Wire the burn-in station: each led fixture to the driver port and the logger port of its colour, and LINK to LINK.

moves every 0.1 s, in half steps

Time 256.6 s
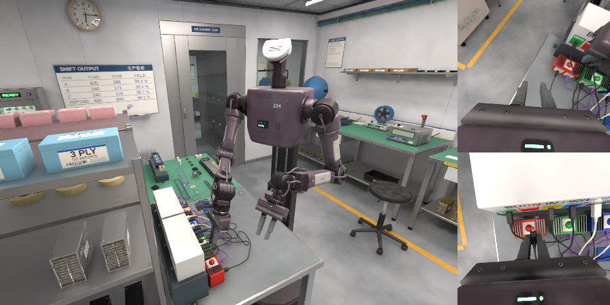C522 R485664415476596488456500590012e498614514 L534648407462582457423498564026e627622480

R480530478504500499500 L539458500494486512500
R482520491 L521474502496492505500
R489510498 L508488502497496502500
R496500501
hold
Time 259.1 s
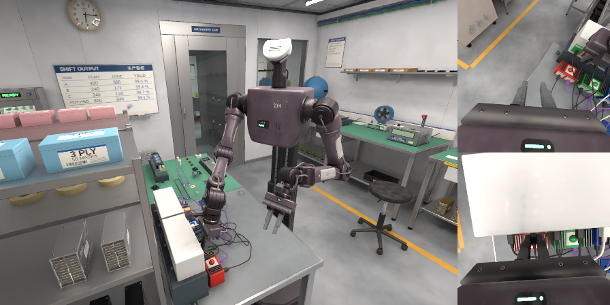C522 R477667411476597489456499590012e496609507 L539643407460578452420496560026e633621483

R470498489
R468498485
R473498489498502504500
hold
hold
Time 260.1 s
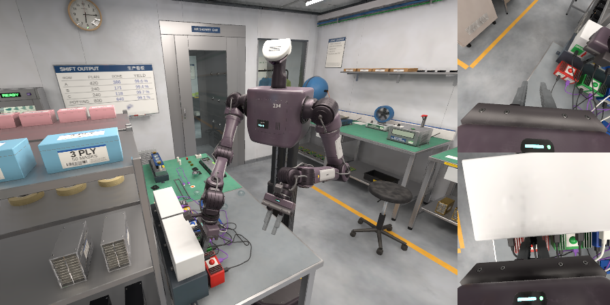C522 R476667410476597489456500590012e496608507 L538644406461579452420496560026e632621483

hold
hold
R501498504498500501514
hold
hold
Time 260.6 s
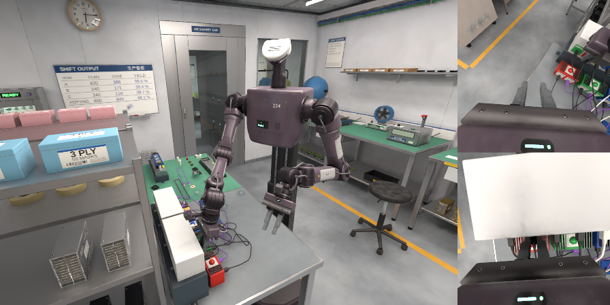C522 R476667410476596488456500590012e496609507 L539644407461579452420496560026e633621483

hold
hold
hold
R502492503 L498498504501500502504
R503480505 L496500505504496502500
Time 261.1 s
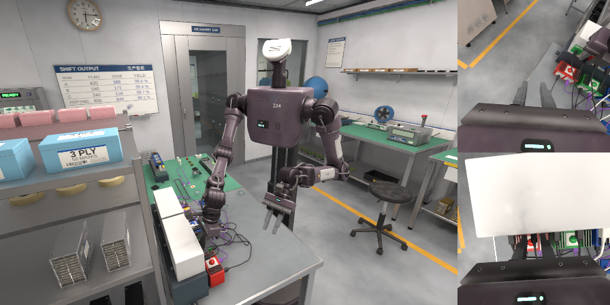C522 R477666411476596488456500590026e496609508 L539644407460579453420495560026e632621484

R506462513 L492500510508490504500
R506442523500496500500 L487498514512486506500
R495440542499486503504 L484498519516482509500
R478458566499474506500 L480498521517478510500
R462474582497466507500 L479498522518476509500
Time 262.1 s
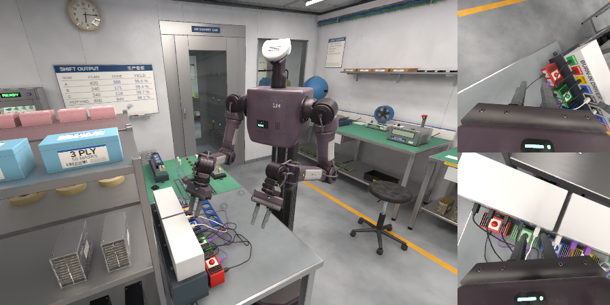C522 R462649445473593474419493558030e499622540 L529644416464586463407468516030e620624485

R459484584499466513500e541512549 L484500519517476508500
R459484584499466513500 L485500517516478506500
R461486580502468513500 L487500514513482505500
R463486574502470513500 L491498508508488504500
R470488559501476512500
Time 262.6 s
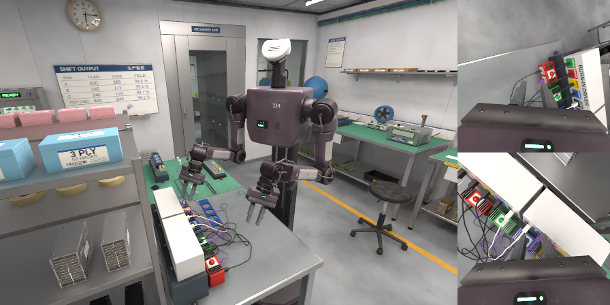C522 R451645467471589465407482531030e514625550 L525644419466588468407463496030e616624484

R482492541500484507500 L501500502
R491494523501492504500 L503500501500500500500
hold
hold
hold
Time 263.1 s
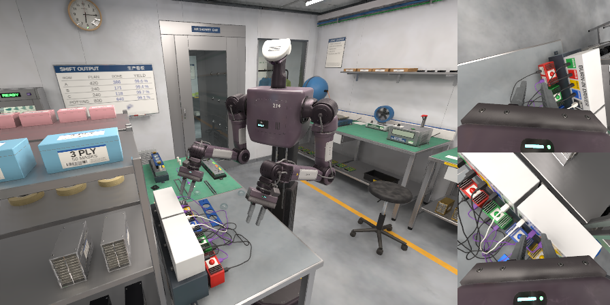C522 R449645471471588464406479526030e520625549 L525644419466588468407463496030e616624484

hold
hold
hold
R503498501 L501498502
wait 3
B499496498
B497490494
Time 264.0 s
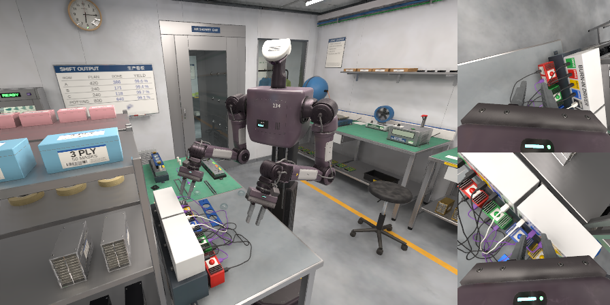C522 R449644471471588464406479526030e519625549 L524644419466588468407463496030e615624484

B495482489
B493475484
B491468480
B489462477
B487457474
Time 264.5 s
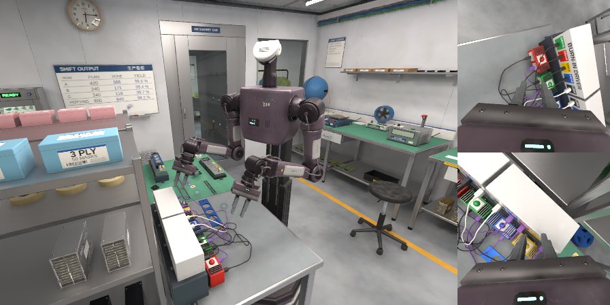C522 R436644492468588466408479532030e511625565 L507644435464588471407463502030e602624493

B486452470
B485448468
B483445466
B482442464
B481440462
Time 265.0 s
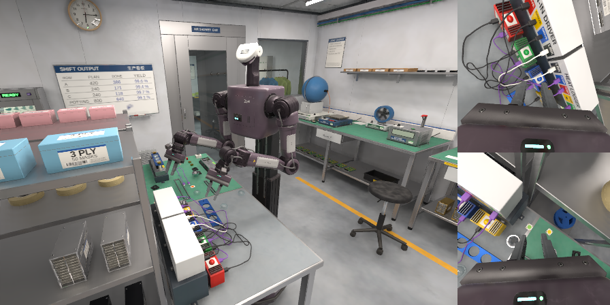C522 R413644534464588470412479544030e497625597 L477644469460588475408463514030e579624515

B481439462
B481438462
B482439462
B482441463
B482443464
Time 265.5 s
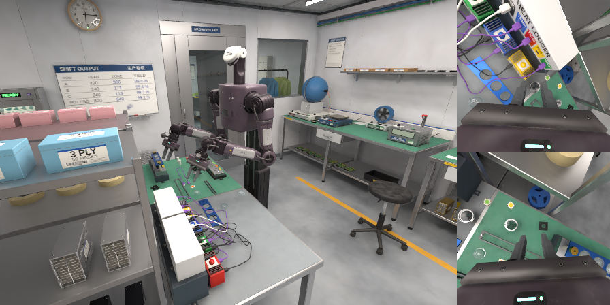C522 R394645587460588476420480556030e487625636 L447644513457588481411463527030e555624543

B483446466
B485449469
B487454472
B488459475
B490465478
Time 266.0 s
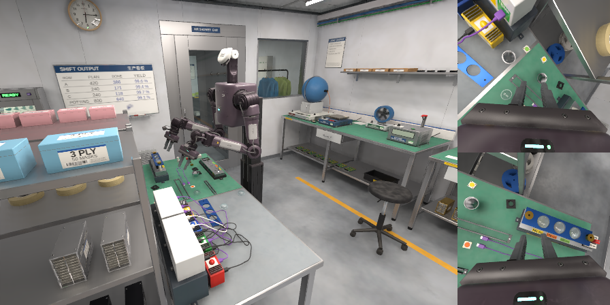C522 R385645631458588480427480565030e482625669 L429644551455588486415463537030e539624568

B492472482
B494479487
B496485491
B498492495
hold
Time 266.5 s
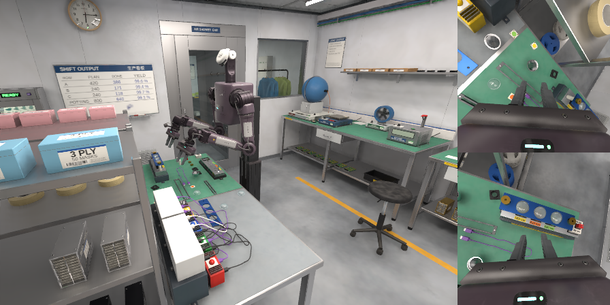C522 R383644648457588482430480569030e482625682 L423644566455588489417463541030e534625578

hold
hold
hold
hold
R506502496502496501500 L508504506503496499500
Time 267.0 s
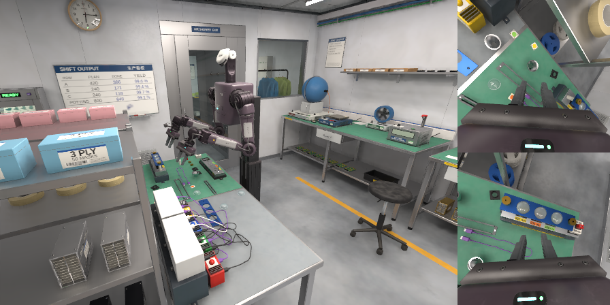C522 R383644648457588482430479569030e482625681 L423644566455588489417463541030e534624578

R512506486504490500500 L516512508505492498500
R521512470507484499500 L529522514508486497500
R530518457510476498500 L542530519513478497500
R538522450512470499500 L550536520515474496500
R541524444512468499500 L555542525516472495500
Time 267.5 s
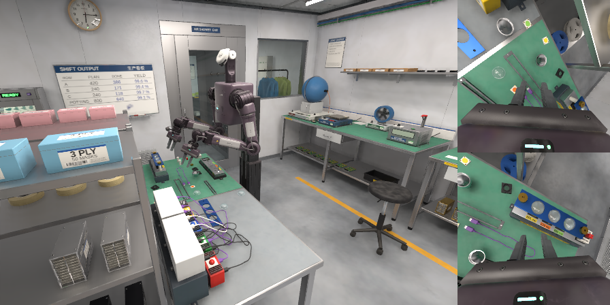C522 R389649638461590482419475553030e480625687 L432651570459591490411462523030e542623578

R539526443510468498500 L556544527517470493500
R537524443510466498500 L554542527517470493500
R537526443512466499500 L552542526514470494500
R539526443509466500500 L553542524514470494500
R540526442507466499500 L550538525512472493500
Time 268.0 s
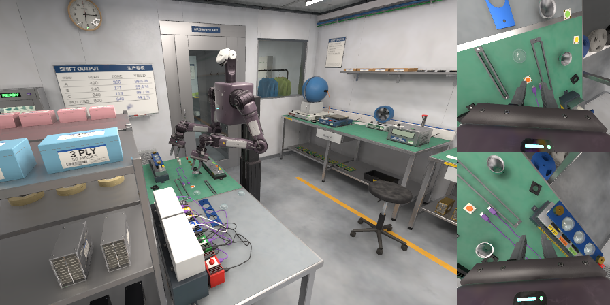C522 R399656622468593480406472521030e473624692 L447664577467594494406467491030e554620579

R540526442508466497500 L545532522510474494500
R538530445508466497500 L533524514507482495500
R538534445507466495500 L520516510505490498500
R538542450505468489500 L508506506503496499500
R538548450503468486500 L504500502
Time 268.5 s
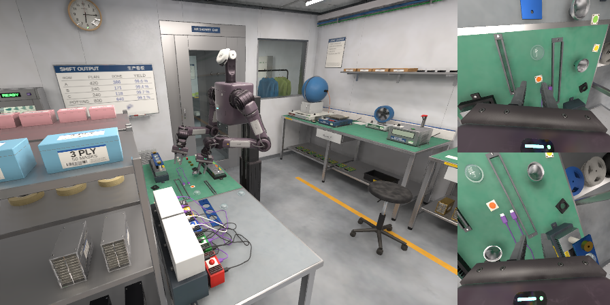C522 R410666607480595478403477488030e467624687 L454670581472596496408471475030e559618581

R536552455503470481500
R535556461502472479500
R532556467500476478500
R526550475499482479500
R517534484499488484500
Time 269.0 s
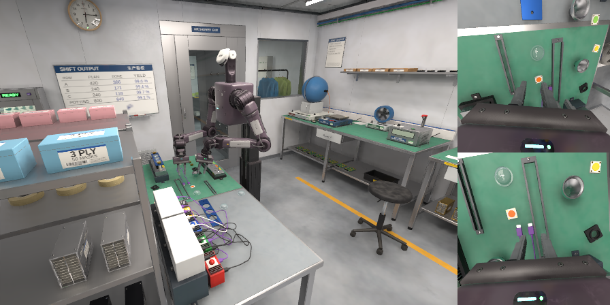C522 R418682596504597477407496464030e463623675 L454670580472596496407472475030e559618581

R508520493498494490500
R505508498
R504500502500498500500
hold
hold
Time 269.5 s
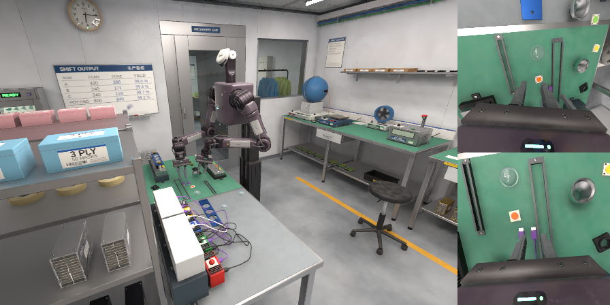C522 R419684595510597477408500461030e461622673 L454670580472596496407472475030e559618581

hold
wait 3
R501506503504500502492
R501514503509500504500
R498526504517500506500
R500538504522500509500
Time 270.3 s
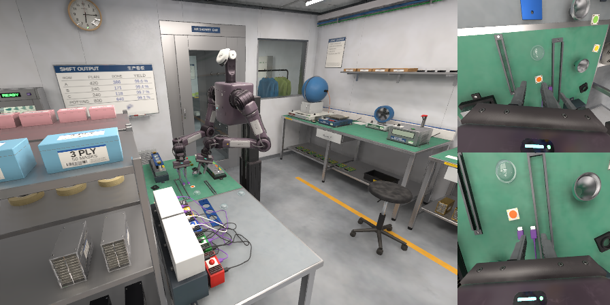C522 R419688595507599484408500461023e459621673 L454669580472596495407472475030e559618581

R499544506522500511500
R499544506516498508500
R500532504509500504500
R501520503
R502510501
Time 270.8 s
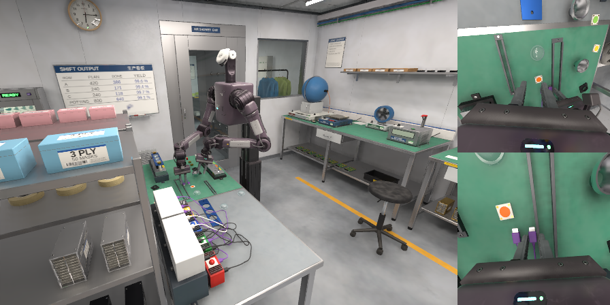C522 R419698596501600497408500461021e453619672 L454669580472596495407472475030e559618581

hold
R505506503
R509506504
R513506506
R518506509
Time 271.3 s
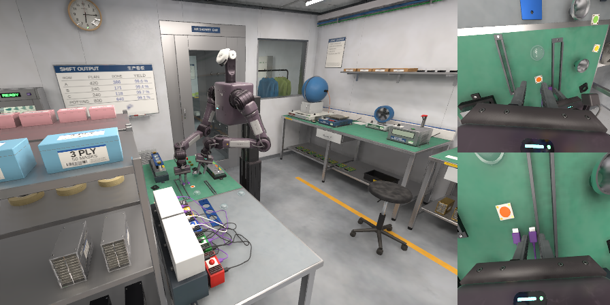C522 R419698596500600497408499461023e453619672 L454670580472596496407472475030e559618581

R520506510
R520506510
hold
hold
hold
hold
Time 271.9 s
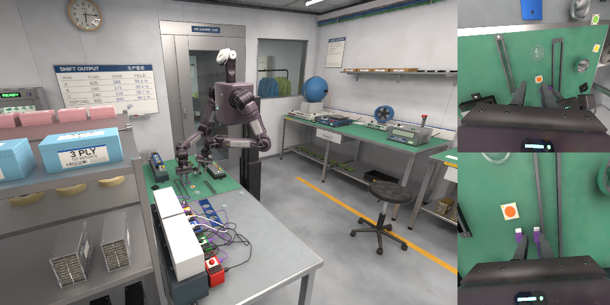C522 R421698597500600497408499460022e454620674 L454670580472596496407472475030e559618581

hold
R513504506
R518504509
R520502510
R522502511
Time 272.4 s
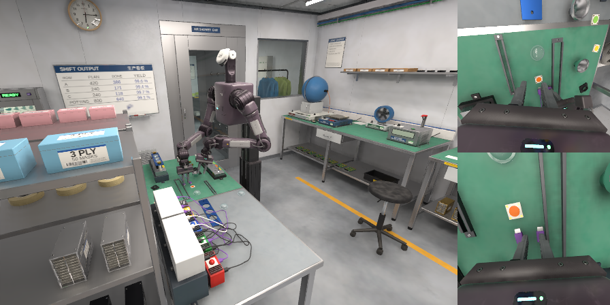C522 R423698598500600497408499461022e456621675 L454670580472596496407472475030e559618581

R520502510
R516504508
R510504507
R508504506
hold
hold
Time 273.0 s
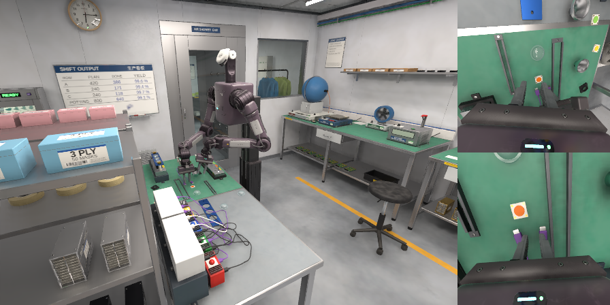C522 R425698599500600497408499461023e457621677 L454670580472596496407472475030e559618581

hold
R510502507
R512502508
R513502506
R513502506
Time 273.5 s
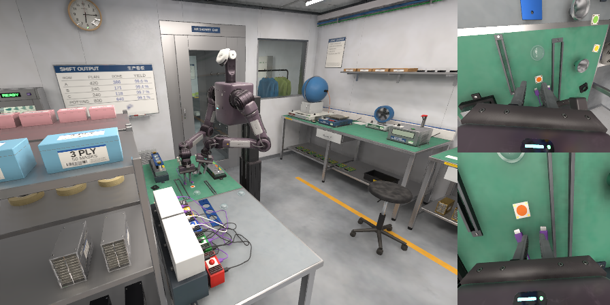C522 R427697599500600497408499461022e458622677 L454669580472596496407472475030e559618581

R509496504
R504486502499498497500
R493478496492496494500
R486480493485496490500
R483484489478494489500
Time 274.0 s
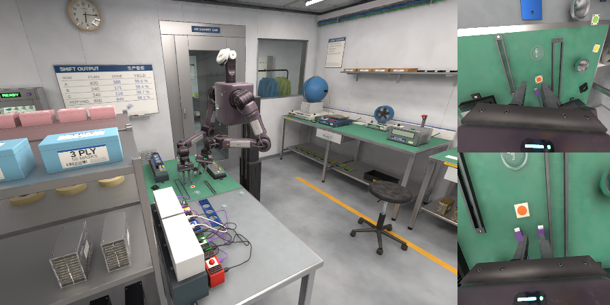C522 R425693598506599489409501458022e460622677 L454670580472596496407472475030e559618581

R483486489476494490500
R486490493484496492500
R491494496489496495500
hold
hold
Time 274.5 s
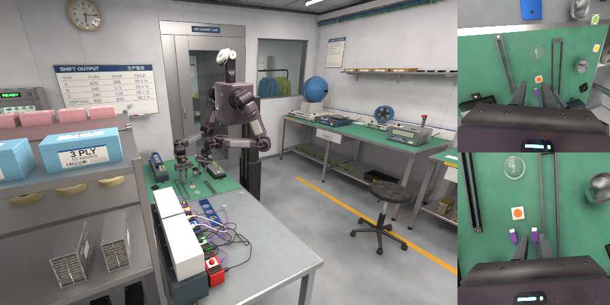C522 R422692596512597478411500455022e459622677 L454670580472596496407472475030e559618581

hold
hold
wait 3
R498506504
R496516507
R497526505
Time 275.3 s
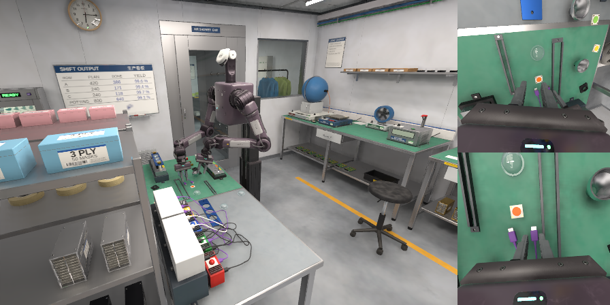C522 R421694597511597478411500455022e458622678 L454670580472596496407472475030e559618581

R500530504
R501526503
R501520503
R501520503502502501479
hold
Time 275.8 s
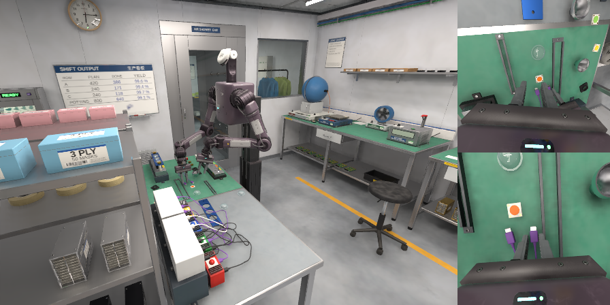C522 R421697597509597477411498455021e457621679 L455669581472596495407471475030e559618581

R501520503
hold
hold
hold
hold
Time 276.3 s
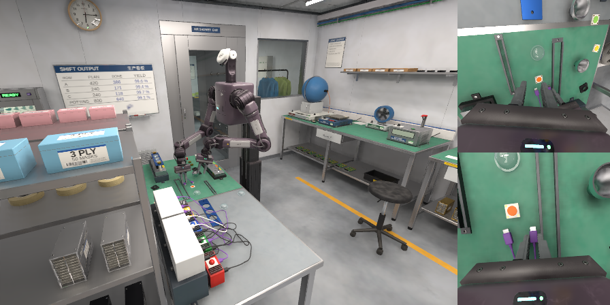C522 R420697597509597477411498455016e457621679 L454670580472596495407472475030e558618581

hold
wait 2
R506512505
R505506503
R511504505502500496500
R516504508
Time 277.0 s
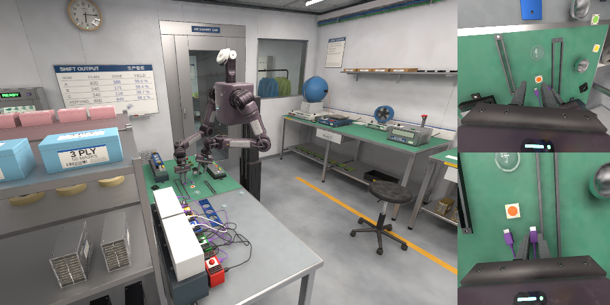C522 R421697597510597478411499455016e457622679 L454670580472596496407472475030e558619581

R517504511
R520502510501500498510
R516502508501500498505
hold
hold
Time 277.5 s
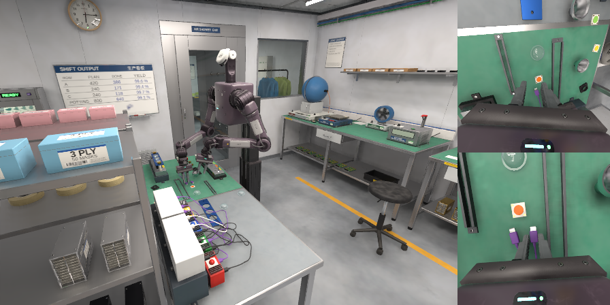C522 R424698598510597478410500455025e459622681 L454669580472596495407472475030e559618581

R503502499
R500506500
R500512500
hold
R501502503
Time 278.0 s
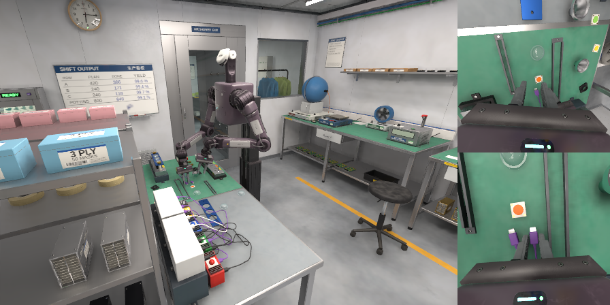C522 R424700598511597478410500455021e458622680 L454669580472596495407472475030e559618581

R501502503500500500479
hold
hold
hold
hold
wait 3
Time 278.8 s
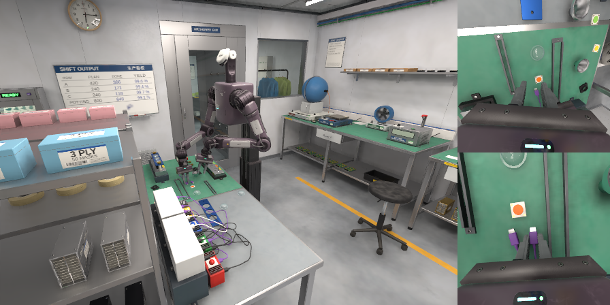C522 R424700598511597478410500455016e458622680 L454669580472596496407472475030e559618581

R502488501501500503500
R499472502500502504500 L501500503
R489448499501506507500 L496500507499496497500
R478434496504508511500 L489502513499494493500
R449436486504510515500 L479504525499488488500
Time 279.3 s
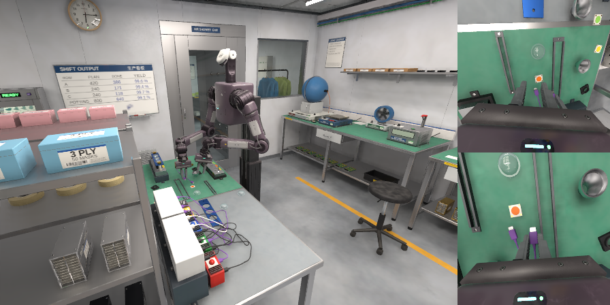C522 R420688597503598479409494460016e460622680 L452670583476597494407475472030e555620576

R422446477503512517500 L470508534497482483500
R405452475503514517500 L462514537495480478500
R401456475503514517500 L458518544495478475500
R407460476503512517500 L458522549492476476500
R419462480501510516500 L461528548491476478500
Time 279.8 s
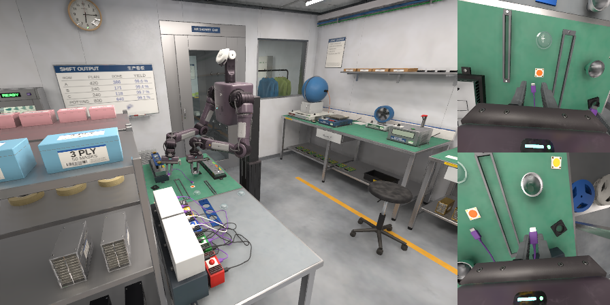C522 R393676590485597483406481471016e447617673 L441676594499599485412492453030e525623566

R442472487498508513500 L464536542492478480500
R468482493498504508500 L468542538493482483500
R486490497500502504500 L478534527495488488500
L489522517496492494500
L497512505499496497500
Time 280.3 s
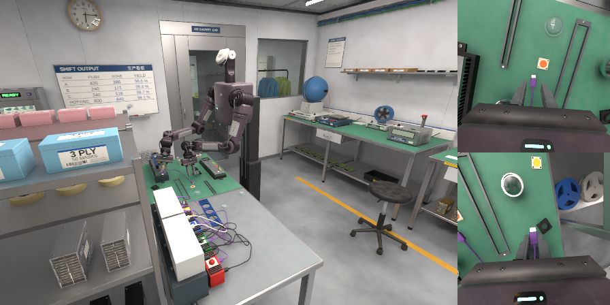C522 R386673589480596483407476474016e442614671 L434685601514597480419500442030e507622578

hold
hold
hold
hold
hold
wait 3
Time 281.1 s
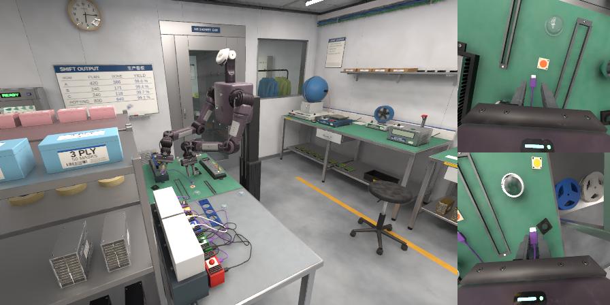C522 R386673589480596483407476474016e442614671 L434685601514597480419500442030e507622579

R504498497 L503498499
hold
hold
L503500499
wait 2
L501506503
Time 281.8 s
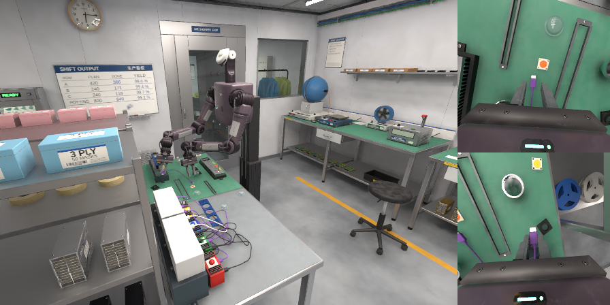C522 R386673588480596483407476473016e442614671 L434685601514597480419500442030e507622578

L500518504
L497536505498498499500
L496546509
L498546508
L501540503
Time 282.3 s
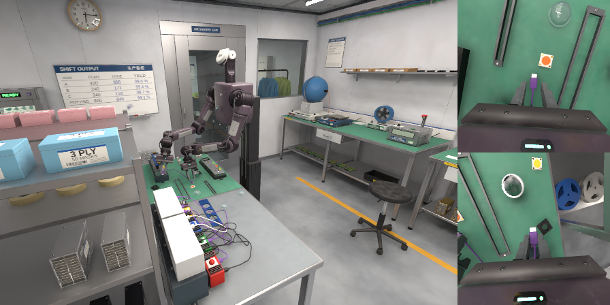C522 R386673588480596483407476474016e442614671 L433695602515597480419500441030e505621585

L502530501
L503518499
L503508499
hold
hold
L502502501500500500470
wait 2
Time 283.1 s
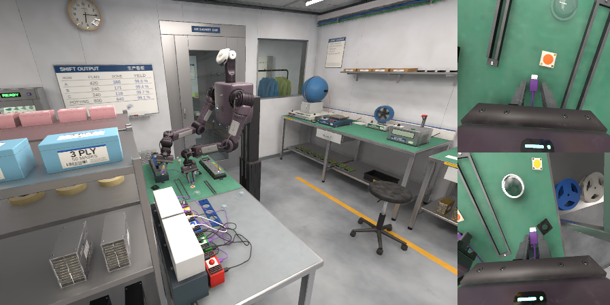C522 R387673588480596483407476473016e442614671 L433700602515597480419500441030e505621587

hold
hold
hold
R504498502
hold
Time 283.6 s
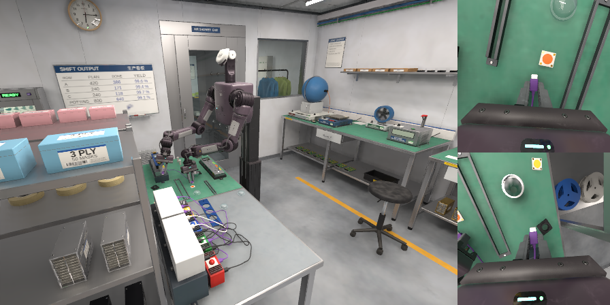C522 R386673588480596483407476473016e442614671 L433700602515597480419500441016e505621587

hold
hold
L504490500501502503500
L503474499500504504500
L498448499498510508500
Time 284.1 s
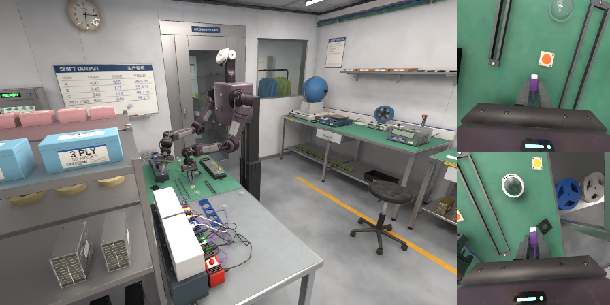C522 R386673588480596483407476474016e442614671 L433696603512597479418498443016e506622585

R503496499 L498428499499514511500
R503490499499504502500 L498416499498516513500
R503480499496508503500 L498410499498518513500
R500464500494514504500 L498408499498518513500
R499448502491520505500 L499408497498518513500e497490447
